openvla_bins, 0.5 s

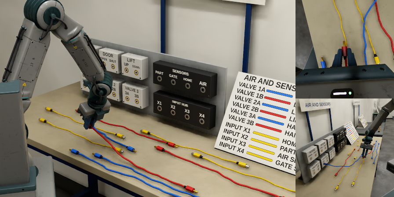R -223 100 1868, -29 67 68, 79 -24 57, 14. Base. Camera 847, -1 -93 -36

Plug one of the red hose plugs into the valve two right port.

128 93 192 129 194 155 0 128 128 128
